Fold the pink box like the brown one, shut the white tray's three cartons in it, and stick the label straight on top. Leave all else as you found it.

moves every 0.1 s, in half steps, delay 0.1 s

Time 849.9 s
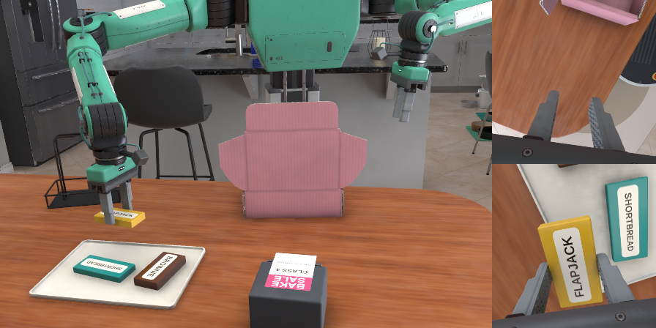C520 R424617487500600500460500408051e398528568 L590579539485599500494499600034e682510575

R483530428500498500500e556520439
R484532437
R488536455
R493544478
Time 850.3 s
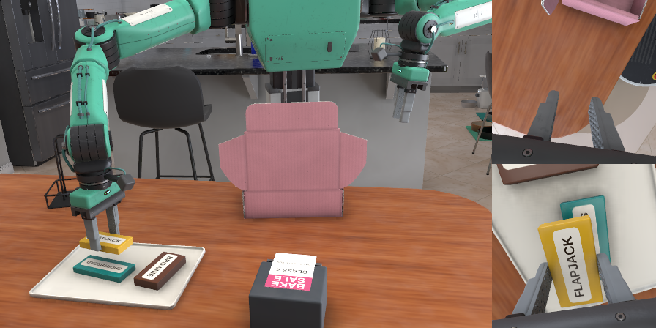C520 R421624473500600501461501408051e409534557 L590579538485599500494499600034e682509575

R498538494
R500524500
R501512502
R501504502498500501524
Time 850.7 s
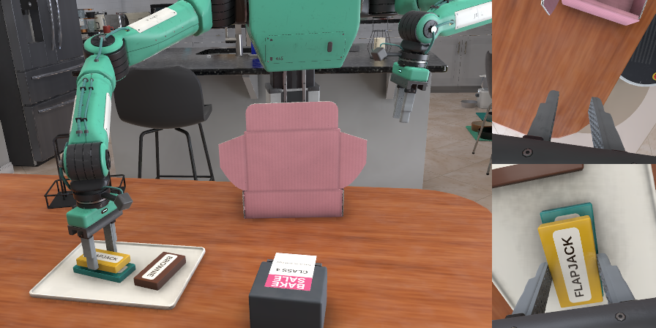C520 R420630471500600500461501408051e412537555 L590579538485599500494499600034e683509575

hold
hold
hold
R501502502
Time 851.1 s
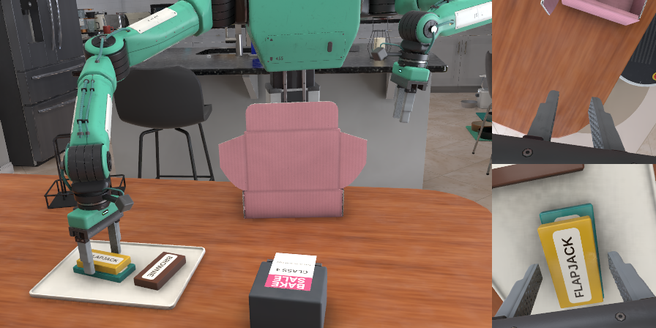C520 R420631471500600500461500408075e412537555 L590579539485599500494499600034e683509575

R501508502
R501516502
R501520502
R501520502
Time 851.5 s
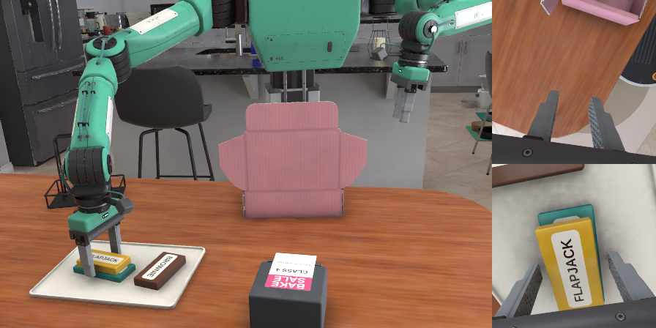C520 R420634471500600500461500408075e413539555 L590579539485599500494499600034e683509575

hold
R501504502
hold
R501500502500500500497
R501500502500500500496
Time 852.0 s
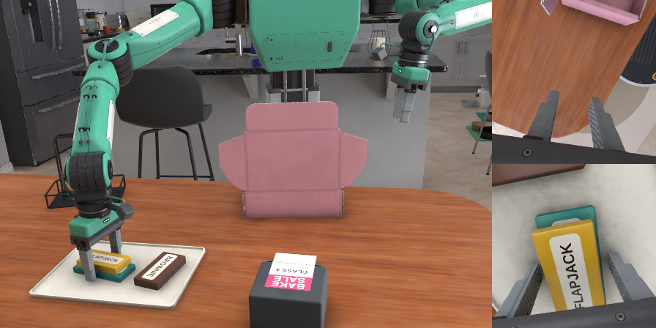C520 R420635471500600500461500408075e414540555 L590579539485599500494499600034e683509575

hold
R501500502500500500497
hold
R501500502500500500497
